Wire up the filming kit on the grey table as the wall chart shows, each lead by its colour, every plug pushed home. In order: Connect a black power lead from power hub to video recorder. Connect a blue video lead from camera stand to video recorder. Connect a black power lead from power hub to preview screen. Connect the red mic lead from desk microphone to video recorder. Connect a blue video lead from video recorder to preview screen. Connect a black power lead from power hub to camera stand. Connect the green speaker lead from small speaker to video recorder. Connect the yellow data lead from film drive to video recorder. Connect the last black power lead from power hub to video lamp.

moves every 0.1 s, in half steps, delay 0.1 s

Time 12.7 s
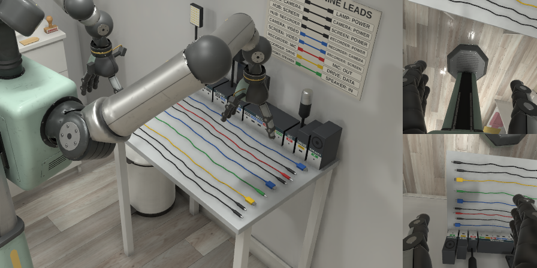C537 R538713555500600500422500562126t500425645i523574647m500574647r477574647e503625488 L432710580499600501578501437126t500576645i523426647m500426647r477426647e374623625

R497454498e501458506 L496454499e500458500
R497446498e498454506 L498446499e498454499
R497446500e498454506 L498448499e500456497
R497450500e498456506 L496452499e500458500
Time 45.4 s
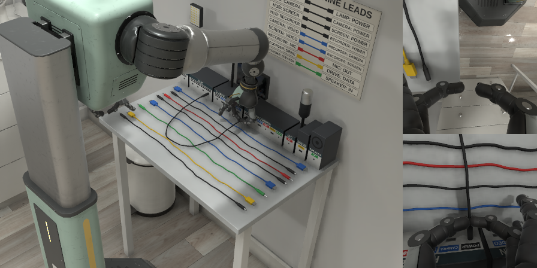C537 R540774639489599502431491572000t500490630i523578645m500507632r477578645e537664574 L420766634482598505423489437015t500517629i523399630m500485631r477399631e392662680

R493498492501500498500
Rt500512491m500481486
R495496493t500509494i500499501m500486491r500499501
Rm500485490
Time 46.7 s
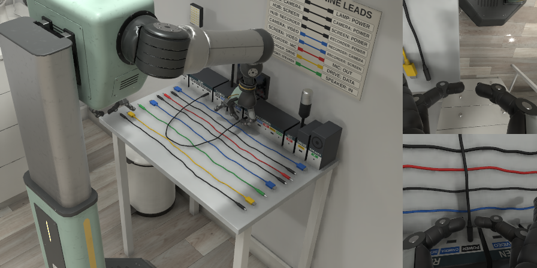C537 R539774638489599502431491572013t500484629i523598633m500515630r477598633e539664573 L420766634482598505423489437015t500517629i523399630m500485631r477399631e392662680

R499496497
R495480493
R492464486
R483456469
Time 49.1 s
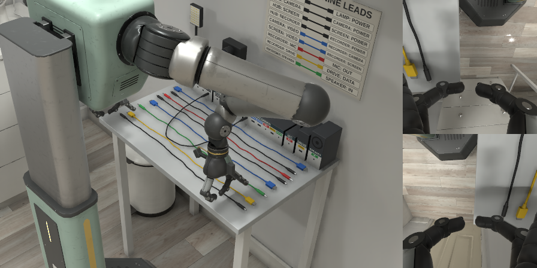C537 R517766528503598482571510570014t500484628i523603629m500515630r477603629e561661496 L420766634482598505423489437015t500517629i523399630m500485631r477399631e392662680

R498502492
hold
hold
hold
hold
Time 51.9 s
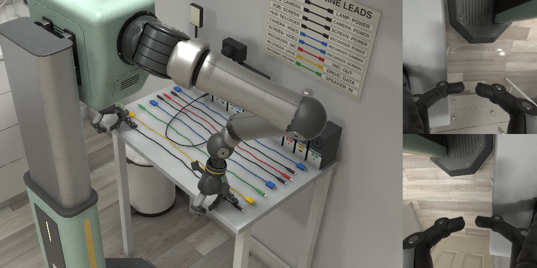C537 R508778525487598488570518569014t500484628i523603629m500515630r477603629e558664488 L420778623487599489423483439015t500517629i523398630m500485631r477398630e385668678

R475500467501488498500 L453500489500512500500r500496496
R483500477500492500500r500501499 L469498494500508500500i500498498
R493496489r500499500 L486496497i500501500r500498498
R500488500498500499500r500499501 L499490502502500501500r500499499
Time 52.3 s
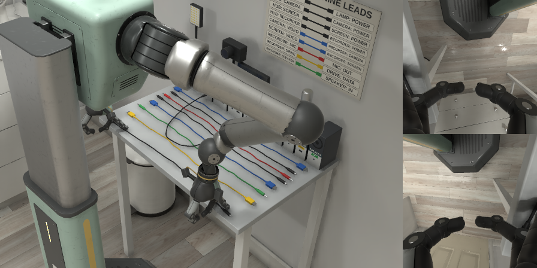C537 R504778520489599487565517574014t500484628i523603629m500515630r477600632e557664485 L413777622486599490419483444015t500517629i523397629m500485631r477397629e380668677

R509476508498502496500r500504496e510490515 L508478507503498502500
R525466517498504492500r500504496 L518466517508498502500i500498498
R541460528495504488500 L533458531512496503500i500498498r500499499e548480513
R555464536494504487500 L545462542514494503500e559478513
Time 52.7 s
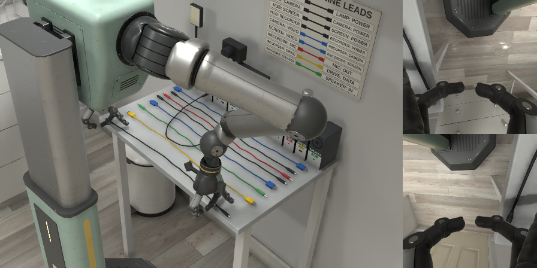C537 R510771524494599486568515572014t500484628i523603629m500515630r477598633e559661489 L417771626485599496420485441015t500517629i523401632m500485631r477398630e385665679

R563474543495504485500r500502498 L551472548514494503500e560482509
R558484540495506485500 L546482545514494503500
R547490531497504489500r500502498 L536490534510496503500i500497498
R527494518497502494500 L520496521506498501500
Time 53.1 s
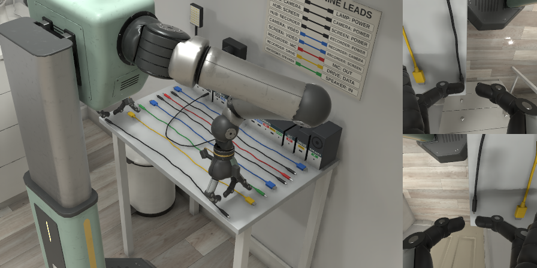C537 R522767532502598482572511569014t500484628i523603629m500515630r477597634e562659497 L427767636483598504423489437015t500517629i523402633m500485631r477398630e396662680

L508498507i500496496
L500498500502500501500
hold
hold
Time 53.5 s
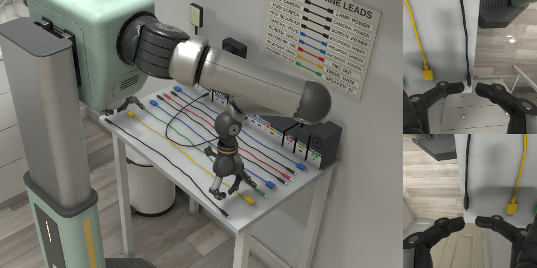C537 R524766533503598481572511569014t500484628i523603629m500515630r477596635e562659498 L428766637482598505424490436015t500517629i523398630m500485631r477398630e398662680

R488506505503502506500 L504506489494498499500
R478516510506504513500 L507516479487496495500
R478530510508506518500 L506532478481494494500
R483542509509508521500 L505544482477492492500
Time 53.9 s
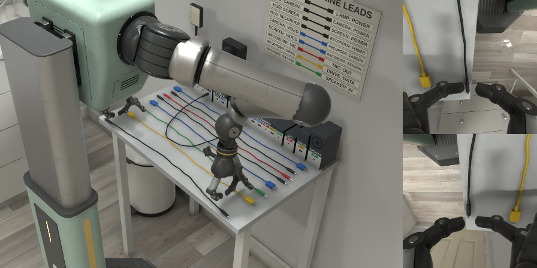C537 R520770535494599485573514567014t500484628i523603629m500515630r477596635e561660496 L429770633484599496425486435015t500517629i523398629m500485631r477398630e394664680

R492542507507506516500 L507542492485494494500
R497534505 L503534499
R499518502r500505496 L500520500498500499500
R499508497r500505496 Lr500499499
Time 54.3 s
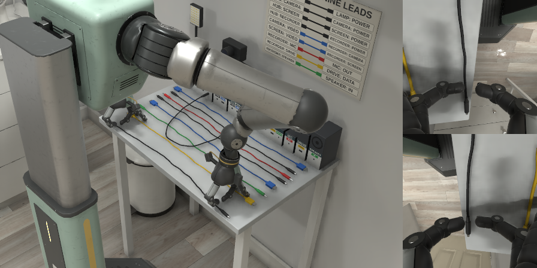C537 R519778537488599488573517566014t500484628i523603629m500515630r477597634e560663494 L431778632487599489426483435015t500517629i523398629m500485631r477398630e391667679

Rr500505496 Li500501501
Rr500504496 Lr500499498
Rr500504496 Li500499500
Rr500504496 Lr500498498
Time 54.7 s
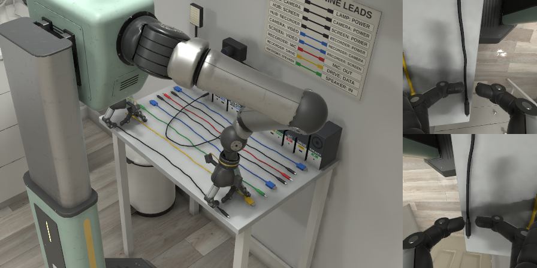C537 R519778536488599488573517566014t500484628i523603629m500515630r477601631e560663494 L431778632487599489426483435015t500517629i523398629m500485631r477399630e391667679

Rr500505495
Rr500505495 L497500501r500497497
R498498499r500505495 Lr500497497
Rr500506494 Lr500497497
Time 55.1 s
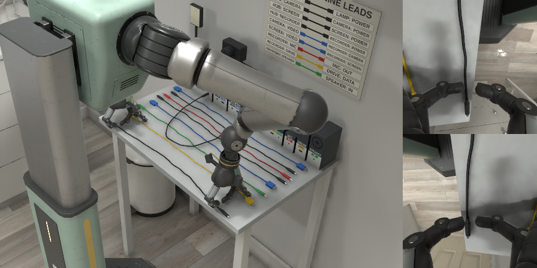C537 R519778536487598488573517566014t500484628i523603629m500515630r477603629e560663494 L431778632487599489426483435015t500517629i523397629m500485631r477398630e391667679

Rr500503496 L498500499r500497496
Rr500501499 Lr500497496
R492498493r500499501 L491500495r500497496
R483498481500496500500 L482500487500504500500r500497496
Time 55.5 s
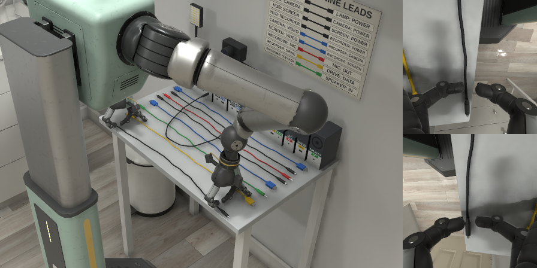C537 R519778536487598488573517566014t500484628i523603629m500515630r477603629e560663494 L430778632487599489426483435015t500517629i523397629m500485631r477398630e390667679

R476500473500492500500e499496490 L475500483498506499500r500497495e495498501
R474500469500490500500r500500499e499498490 L473498482498506499500r500497495
R480498475500492500500r500499501e498498487 L480498486500506500500r500497495
R487496486r500501499e500498493 L488498493r500496494
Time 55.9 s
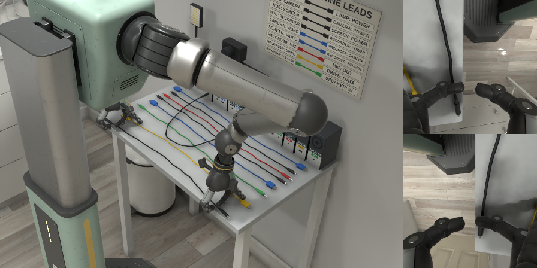C537 R514778530488598488569517570014t500484628i523603629m500515630r477601630e559663491 L425778629487599489423483438015t500517629i523397629m500485631r477398630e388667679

R499488497 L499490502r500498498
R509476508499500495500r500502498 L506474510503500502500r500499499
R522466517496500491500 L516464525508500502500
R540460530495500488500 L527460545511500504500r500499499
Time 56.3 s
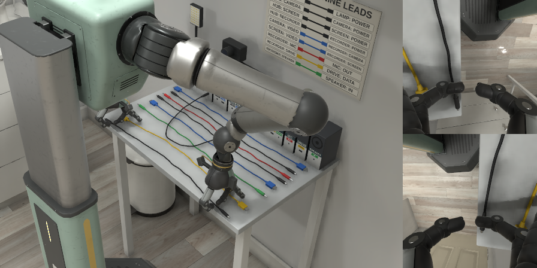C537 R516773532491599486569516570014t500484628i523603629m500515630r477601631e560661492 L427773631486599492423484438015t500517629i523397629m500485631r477399631e389664680

R553464540495502488500r500502498 L534464561513500505500
R560472544495502485500 L537472568516500504500r500497497
R556482539494502487500e513488549 L533482563514500503500
R543490529496500491500 L523490548510500503500
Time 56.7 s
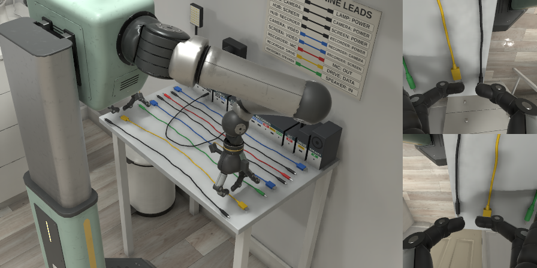C537 R529767540500598483572512569014t500484628i523603629m500515630r477601631e563658501 L434767646483599503424488437015t500517629i523397629m500485631r477400631e395660681

R525494517497500494500 L514494529506502501500
R508496507 L505496512
hold
hold
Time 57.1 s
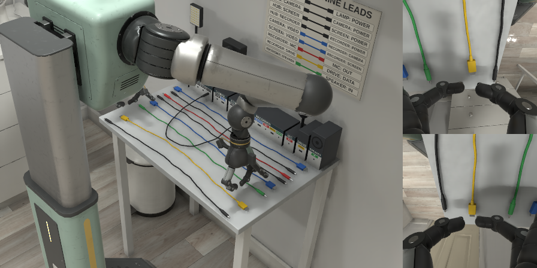C537 R533766543503598481572511568014t500484628i523603629m500515630r477601631e563657504 L436766650482598505423490437015t500517629i523397629m500485631r477400631e397659681

R488506505504502505500 L504508489494496499500
R480516511506504513500 L509518480486494497500
R481532510507506520500 L510532478481494494500e488510497
R486542508509508521500 L507542483479492493500
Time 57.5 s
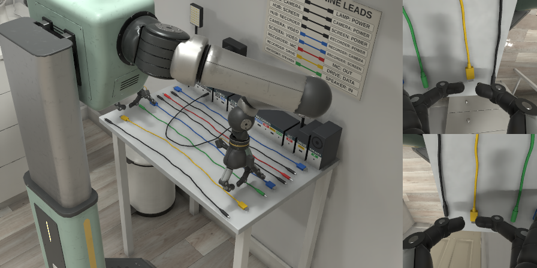C537 R530770545494599485573515567014t500484628i523603629m500515630r477601631e563659502 L438771646485599496425486435015t500517629i523397629m500485631r477400631e396660681

R492542507508506514500 L505542491485494494500
R495534504 L503534499
R497518501 L500518500498500499500
hold
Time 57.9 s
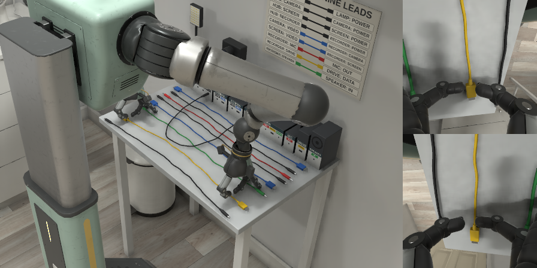C537 R529778546487598488573517566014t500484628i523603629m500515630r477601631e562662501 L439778645487599489426483435015t500517629i523397629m500485631r477399631e394664680

Rr500502498 Lr500498498
R498500499
R498500499r500503497 L497500498
R492498491499498502500r500502498 L489500491500502500500
R485498482499496502500 L480500486499504502500r500497497
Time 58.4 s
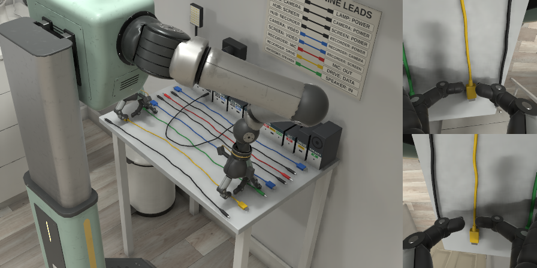C537 R528778546488599488573517566014t500484628i523603629m500515630r477601631e561662500 L439778645488599489426483435015t500517629i523397629m500485631r477399631e394664680

R481498477500494500500r500503497 L475500483499506502500r500497497
R481498477500494500500 L475498483500506500500r500497497
R487498486 L484498488498504499500r500497497
R496494495r500503496 L494496499500502500500r500495495
